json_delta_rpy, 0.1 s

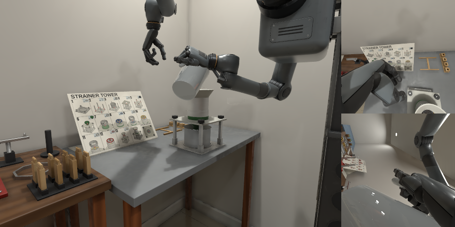R 445 123 381, 90 24 -35, 10 69 72, 0, tips 68 96 78, 25 45 62, 6 43 53, -14 42 48. L 595 35 423, -37 -40 -84, -79 -34 51, 26, tips 17 -25 123, 25 -67 125, 6 -68 124, -13 -40 66. Base. Camera -35 775 312, 60 -79 -15, -80 -61 0

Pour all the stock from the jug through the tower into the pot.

{"right": {"position": {"x": 0.6, "y": -0.6, "z": 0.8}, "rotation": {"roll": 0.4, "pitch": 0.3, "yaw": 0.1}}}
